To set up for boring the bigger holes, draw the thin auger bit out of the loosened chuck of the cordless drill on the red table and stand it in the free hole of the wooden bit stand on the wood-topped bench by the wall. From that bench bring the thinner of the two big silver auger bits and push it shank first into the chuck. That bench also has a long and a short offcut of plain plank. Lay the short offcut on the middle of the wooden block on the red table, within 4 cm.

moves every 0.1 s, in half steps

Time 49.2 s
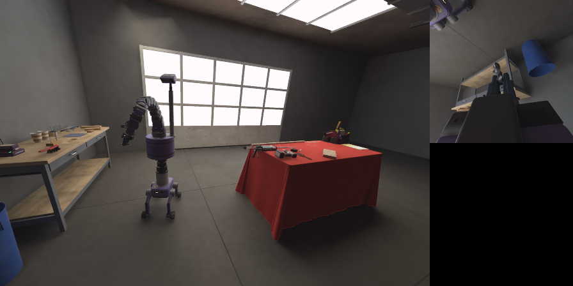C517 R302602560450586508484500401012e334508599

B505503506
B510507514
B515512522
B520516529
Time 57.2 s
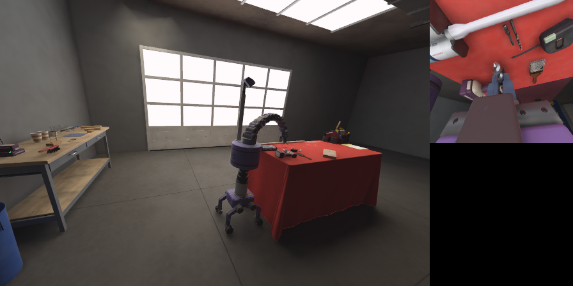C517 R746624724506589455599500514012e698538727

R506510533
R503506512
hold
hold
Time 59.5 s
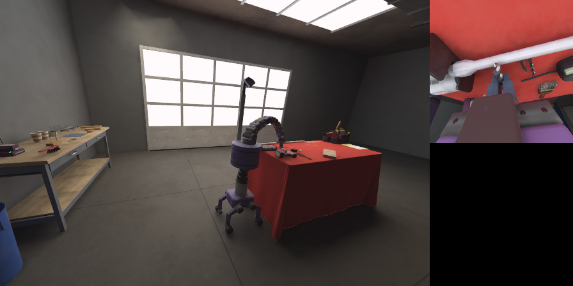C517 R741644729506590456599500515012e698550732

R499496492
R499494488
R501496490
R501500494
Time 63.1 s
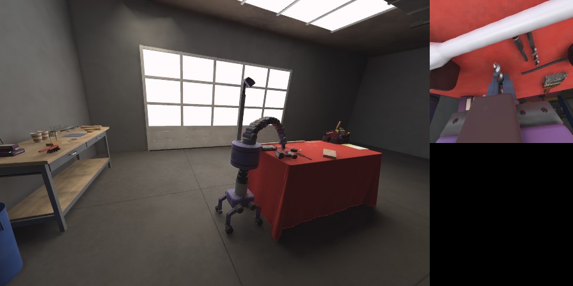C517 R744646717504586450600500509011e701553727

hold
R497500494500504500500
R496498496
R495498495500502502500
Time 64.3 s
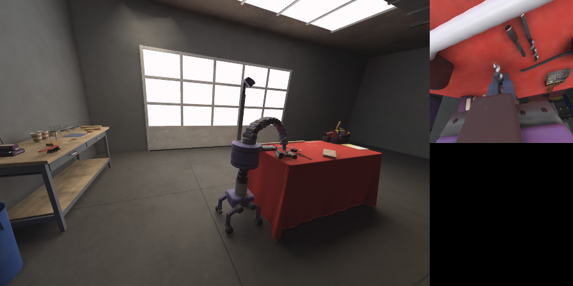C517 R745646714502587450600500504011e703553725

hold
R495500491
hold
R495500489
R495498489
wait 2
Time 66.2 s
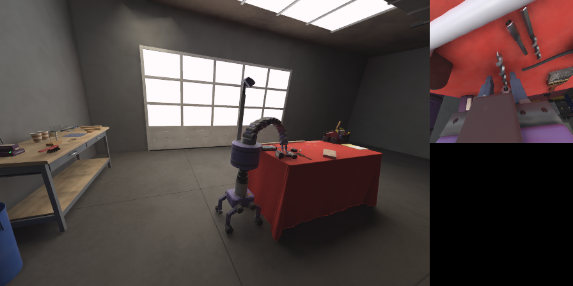C517 R745646713501586450600500503037e704554725

hold
hold
hold
R500490484500500500526
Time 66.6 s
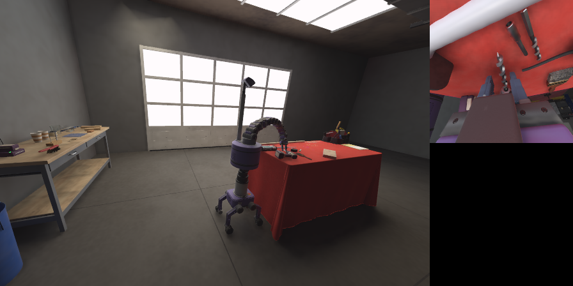C517 R745646713501586450600500503038e704554725

R500480466502500500500
R502468448
R507462438504500498500
R507474440
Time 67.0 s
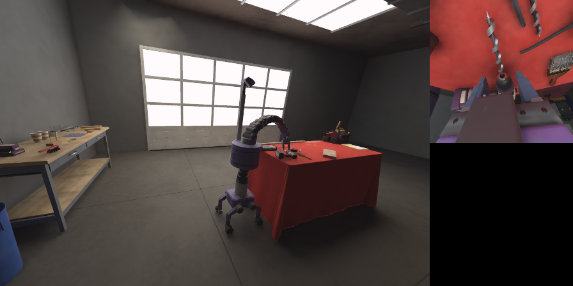C517 R746640702501587451600500503063e705546717

R504494446
R503514460
R500528470
R499532478
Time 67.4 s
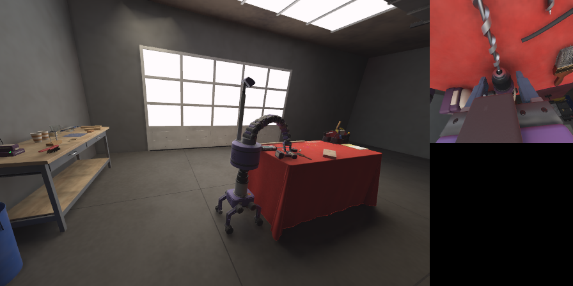C517 R746645694501587451600500503063e707546711

R498528482
R497514488
R499502494
hold
hold
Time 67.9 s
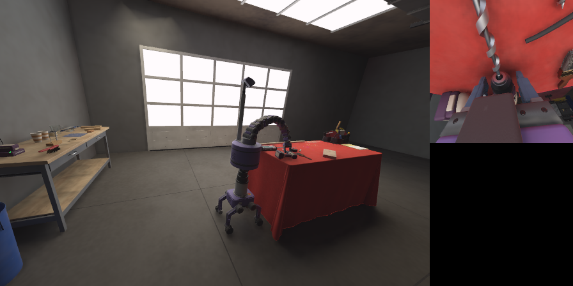C517 R746648692501587451600500503063e708549710

R500498500502500500460
R498498498502500500460
R498498498500500500460
R498496498500500500460
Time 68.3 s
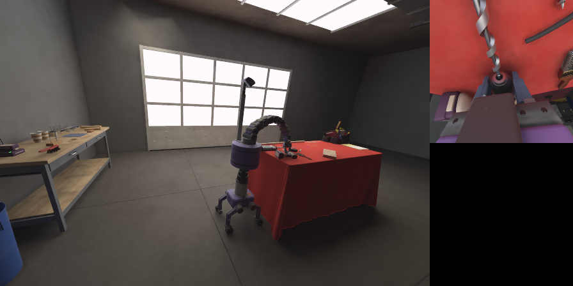C517 R746648692501588452600500503043e708549710

R498496498500500500460
R500496498500500500490
R500496498500500500490
R500496498500500498490
hold
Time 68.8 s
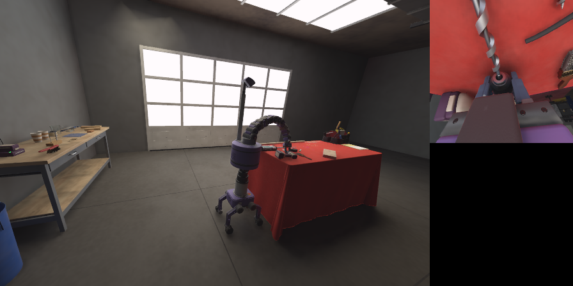C517 R746648692501588452600500503043e708549710

R500496498500500500500
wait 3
R498496502500496500500
R495496507500492500500
R492496513500488500500
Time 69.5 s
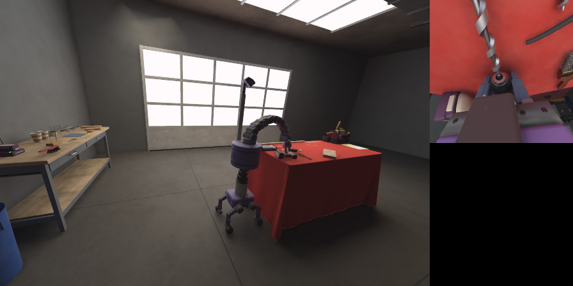C517 R746648692502588452600500505043e707548710

R492496515500486500500
R490496517500484500500
R490496517500484500500
R490496513500486500500
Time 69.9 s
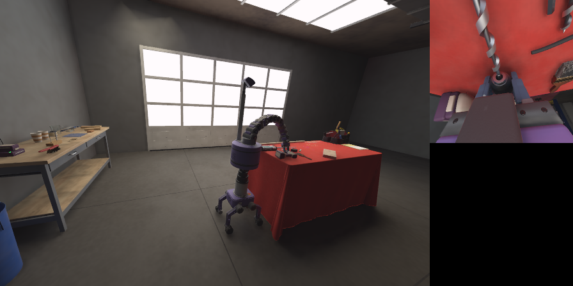C517 R744648696508588453599500516043e704547713

R495496509498490500500
R498496504
hold
hold
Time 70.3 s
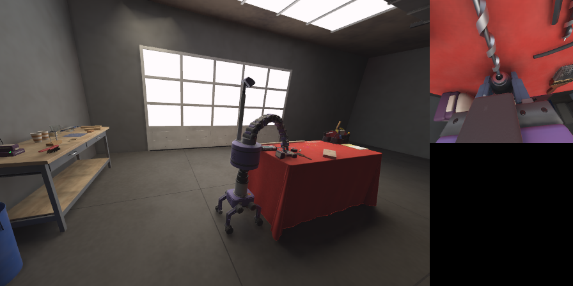C517 R743648698509588453598500519043e703546714

R500496500500500500513
hold
hold
hold
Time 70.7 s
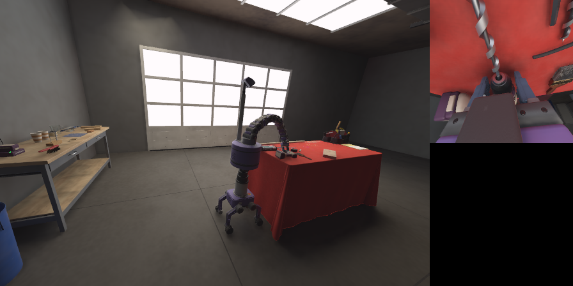C517 R744648698509588453598500519056e703546714

hold
hold
R498484504
R497470512
R493454525
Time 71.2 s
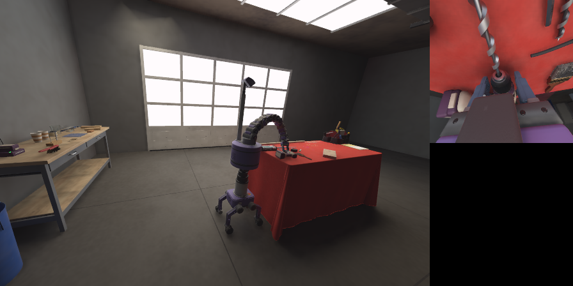C517 R743645700509588453598500520056e702544715

R490444535
R489442543
R488448547
R490460537
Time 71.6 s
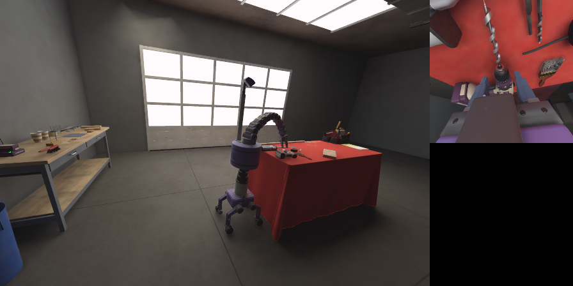C517 R741633709509588453598500520056e697537720

R493472525500500500500
R499484512
hold
hold
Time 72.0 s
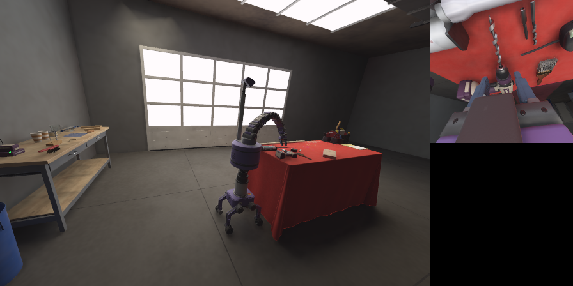C517 R741630713509588453598500520056e696535722

hold
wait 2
R500482486504508496538
R501466472511518493500
R503448456519530490500
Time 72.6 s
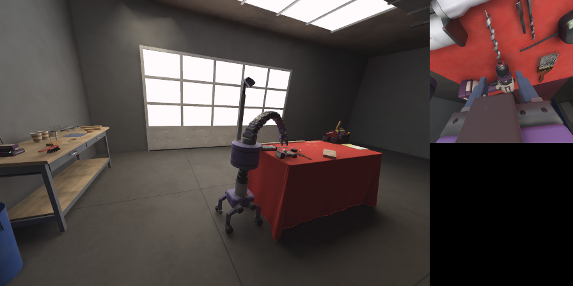C517 R741627710509589455599497513068e696531718

R503438444524540487500
R504432434528548487500
R503434426531554490500
R507446422531558490500e505454374
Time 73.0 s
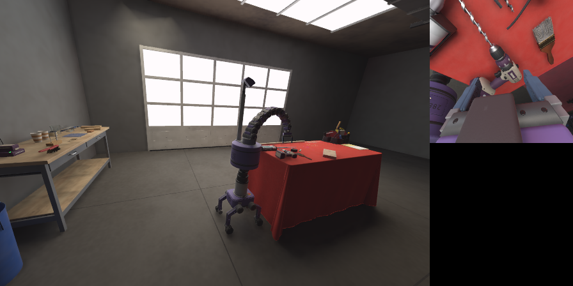C517 R742613697505596473596488476094e696516696

R505462422531558492500
R505476428529556497500
R504488434526552501500
R504496450520540500500
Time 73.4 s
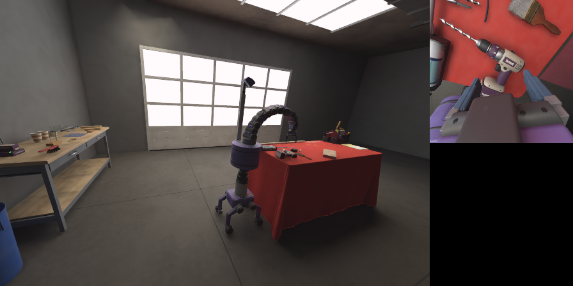C517 R743608681501600494577496437094e696511670

R500496464512528499500
R498496482506514501500
R498496496502504500500
hold
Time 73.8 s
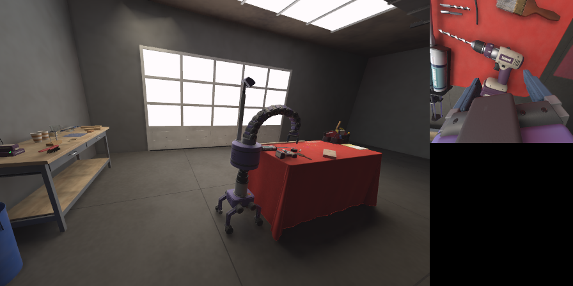C517 R744608676500600500568500427094e696512663

hold
R498496500
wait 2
R498496502
hold
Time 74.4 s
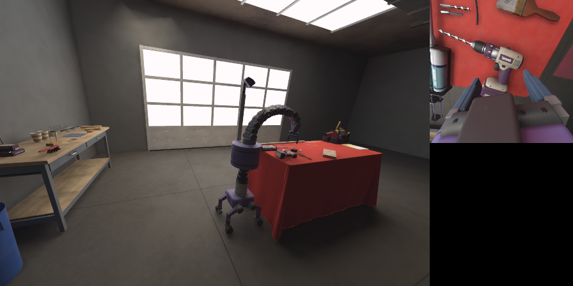C517 R744607677500600500568500427094e696512663

hold
hold
B499500498
B495500494
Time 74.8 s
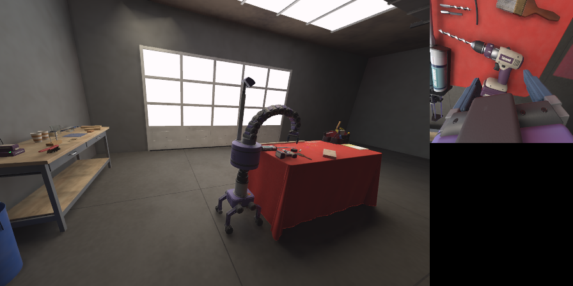C517 R744607676500600500568500427094e696511663

B489501487
B483502480
B477502473
B471503467
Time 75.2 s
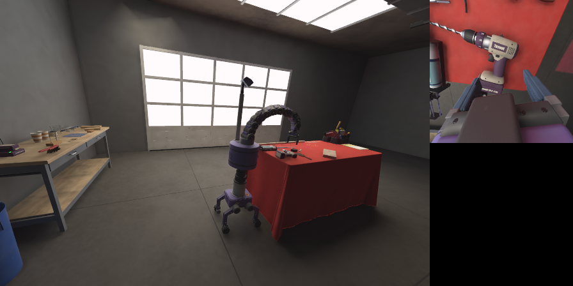C517 R737607664500600500563500422094e689511656

B466504461
B461504455
B457505449
B452506443
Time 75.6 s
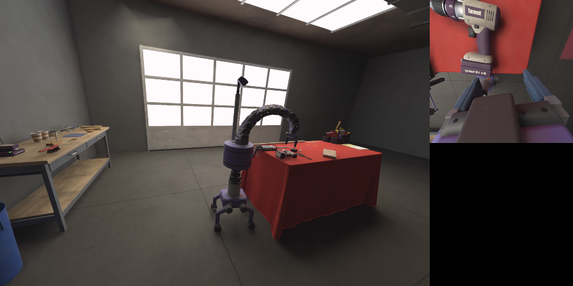C517 R719607640500600500551500414094e672511640

B448507438
B445507434
B441508430
B438509427
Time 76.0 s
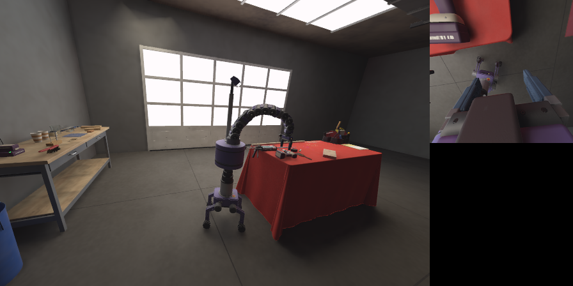C517 R688607612500600500532500405094e644511622

B435509423
B433510421
B431510419
B430510417
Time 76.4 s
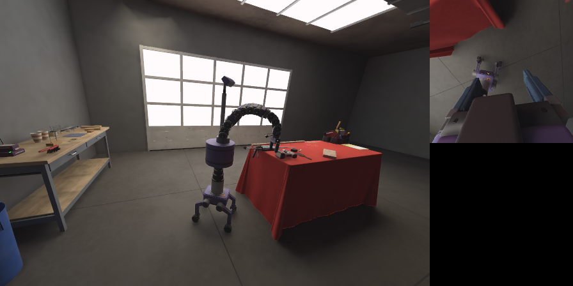C517 R645607588500600500508500400094e605511608

B431510417
B429511416
B430511418
B431510418
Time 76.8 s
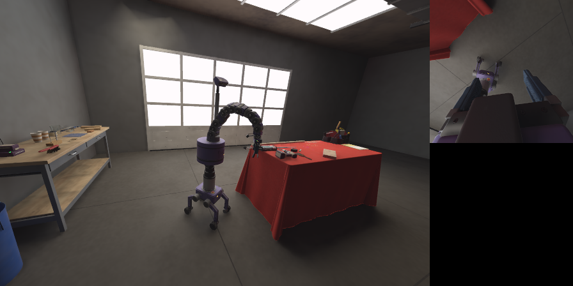C517 R595607574500600500482500402094e562511604

B432510419
B434510422
B436509424
B439508427
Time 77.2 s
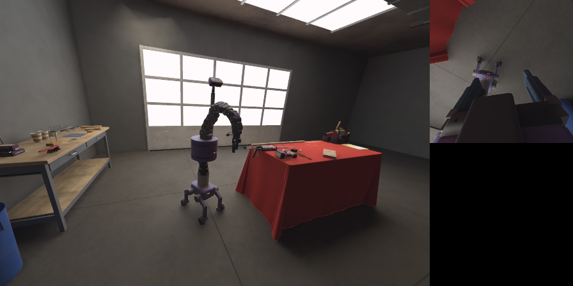C517 R547607573500600500459500409094e521511611

B441508431
B445508435
B449507439
B454506445
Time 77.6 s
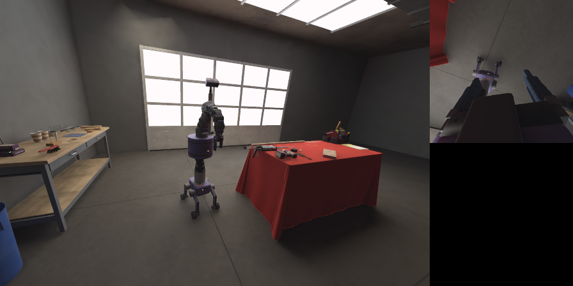C517 R509607581500600500442500418094e489511623

B458505450
B463504456
B468503462
B473502469
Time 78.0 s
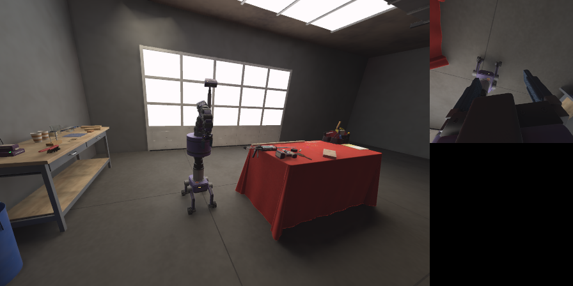C517 R484607590500600500432500426094e469512635

B479502475
B484502481
B490501488
hold
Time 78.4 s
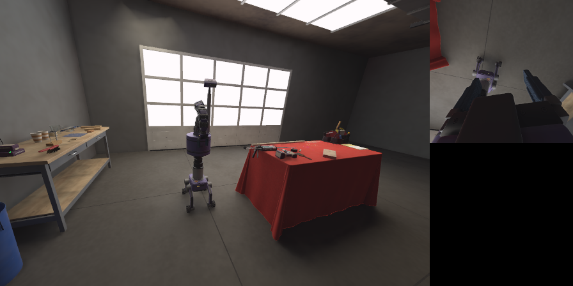C517 R475607595500600500429500430094e461512642

B499498497
B499494495
B498488490
B497482486
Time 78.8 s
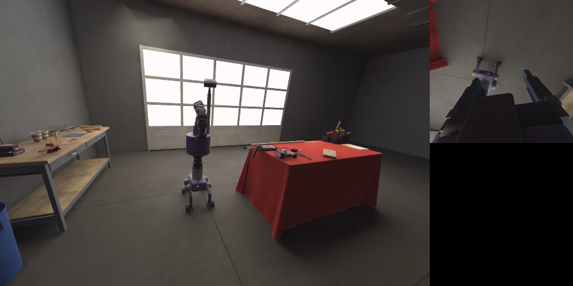C517 R470607594500600500427499431094e456511641

B496477481
B495473477
B493469473
B492464469
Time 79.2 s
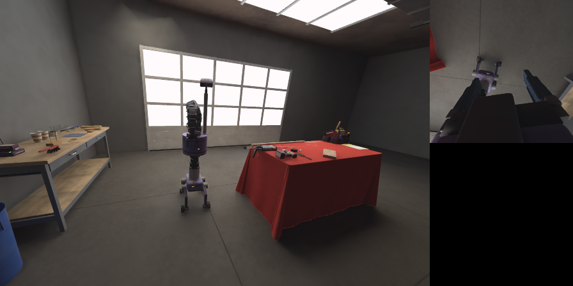C517 R445607591500600500422500437094e437512639

B491460465
B491456461
B490452458
B488448455
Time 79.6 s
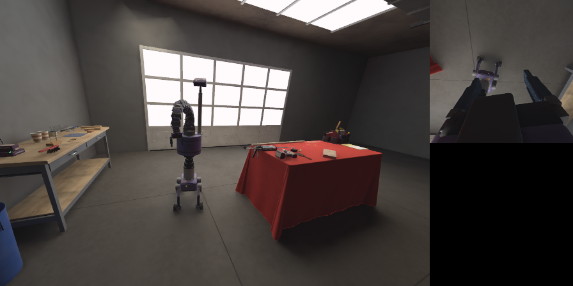C517 R407607590500600500415500447094e406512639

B487445452
B487442449
B486439447
B485437445
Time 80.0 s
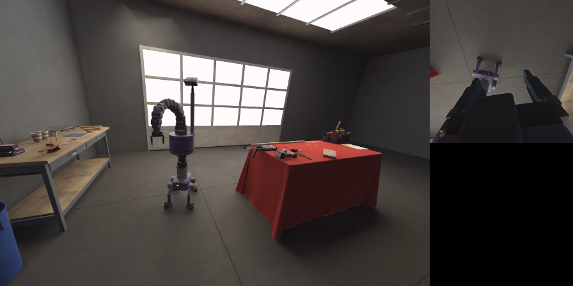C517 R357607596500600500408500461094e365512645

B484434442
B484432441
B484431440
B483429438
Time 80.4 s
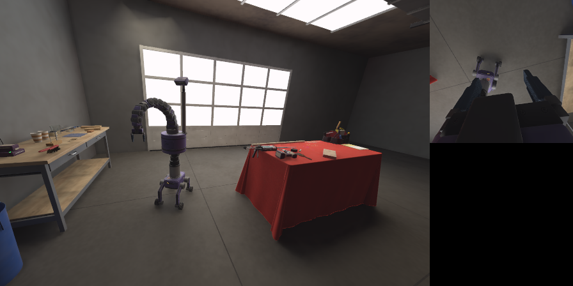C517 R301607613500600500402500479094e319512659

B483429438
B483429438
B483429437
B483429438
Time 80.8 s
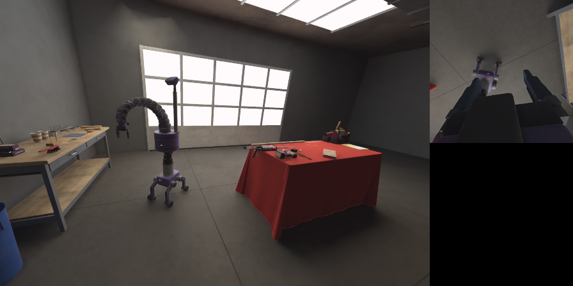C517 R247607642500600500400500498094e274511683

B483429438
B483430439
B484431440
B484433441
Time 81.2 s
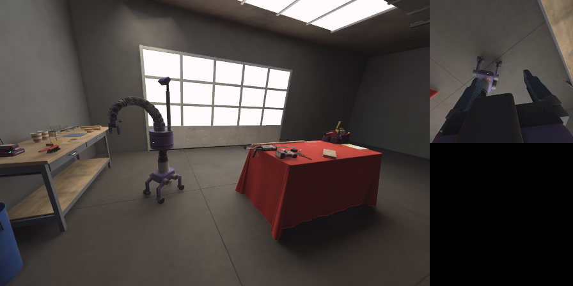C517 R201607679500600500401500516094e235511715

B485436444
B485437445
B486439447
B487442450
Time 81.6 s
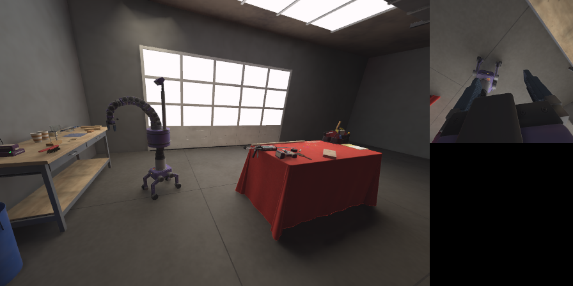C517 R166607719500600500405500533094e205511749

B488446453
B489450456
B490454460
B491458463
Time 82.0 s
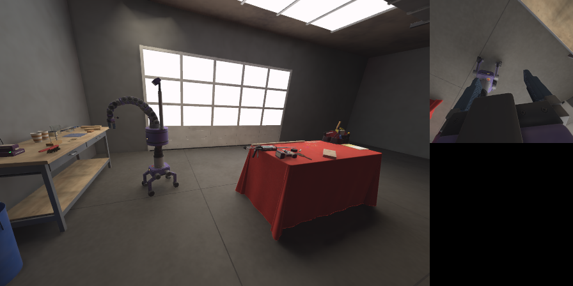C517 R144607754500600500411500545094e186511779

B491461466
B492466470
B494470474
B496475479
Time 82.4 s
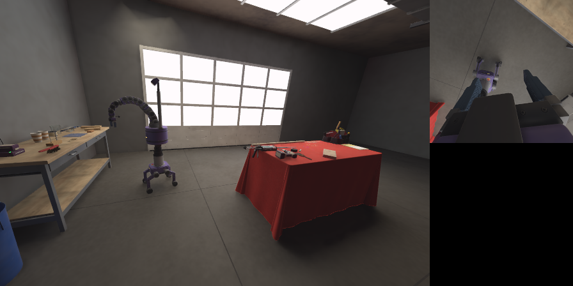C517 R132607779500600500415500552094e175511802

B496480483
B497485487
B498490491
B499495495
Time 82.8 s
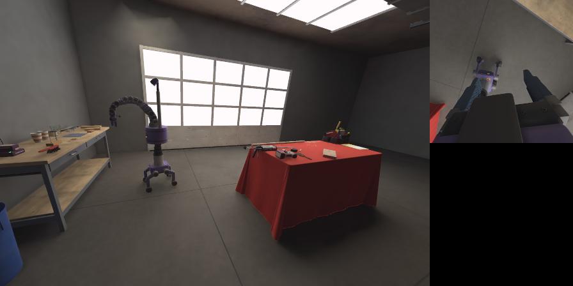C517 R127607790500600500417500556094e171511812

hold
hold
hold
hold
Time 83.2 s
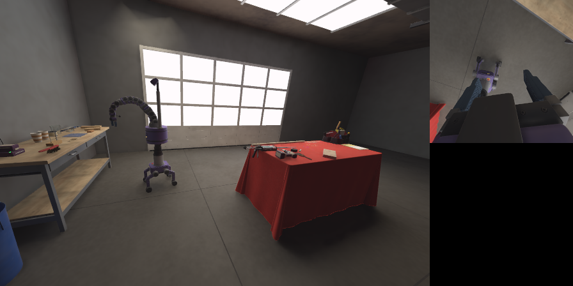C517 R128607789500600500417500556094e171511813

hold
hold
B502497499
B505492498
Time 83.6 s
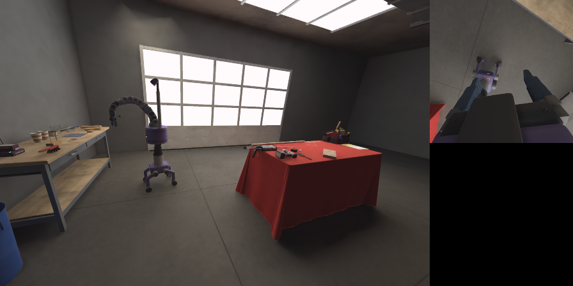C517 R127607790500600500417500556094e170511814

R499498502 B509487497
B513481496
B516476495
B519472494
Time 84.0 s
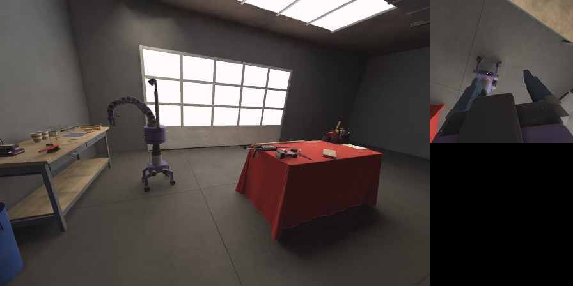C517 R116607796500600500418500557094e161512819

B523467493
B526463492
B528459491
B530455491
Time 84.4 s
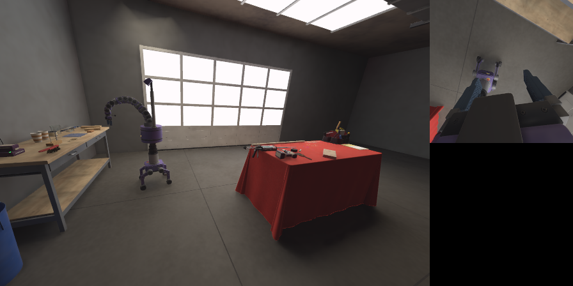C517 R096607808500600500419500559094e143512830

B533452490
B535449489
B536446488
B538444488
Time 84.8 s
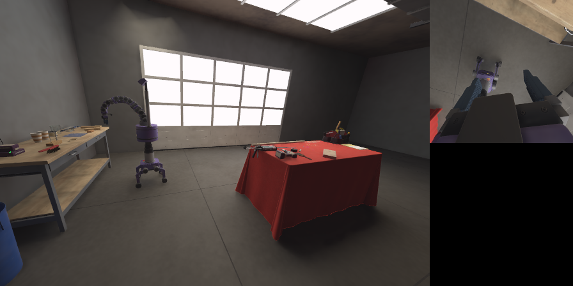C517 R070607825500600500421500562094e118512845

B539442488
B540441488
B539440487
B540440487
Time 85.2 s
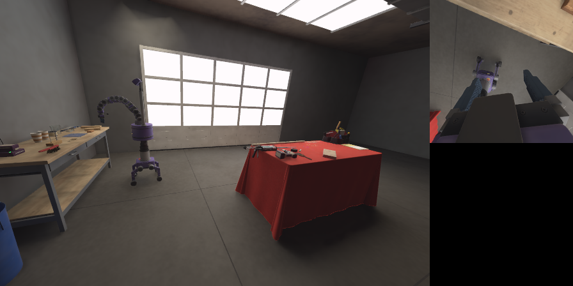C517 R040607846500600500424500565094e089512863

B540441487
B540441487
B539442488
B537444488
